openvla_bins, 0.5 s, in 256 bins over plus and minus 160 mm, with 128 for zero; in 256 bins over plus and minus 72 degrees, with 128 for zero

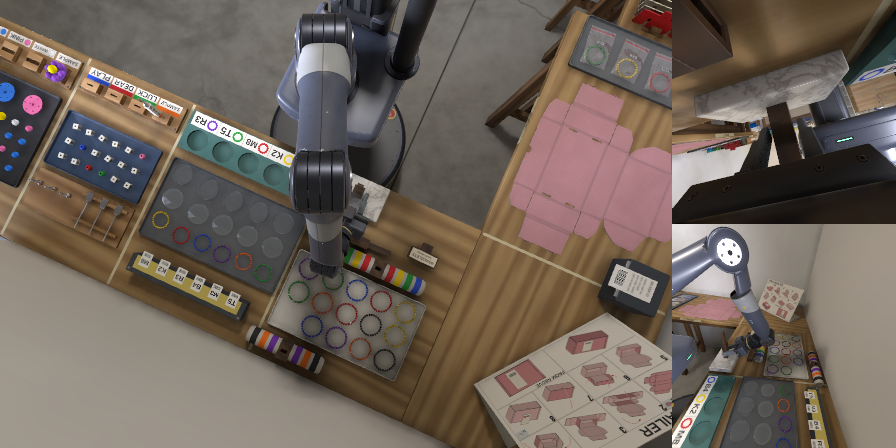R 57 -79 1054, 35 -75 56, -91 -41 3, 38. Base. Camera 1108, -1 -7 -100

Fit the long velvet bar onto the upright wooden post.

122 144 116 127 127 129 101 128 128 128
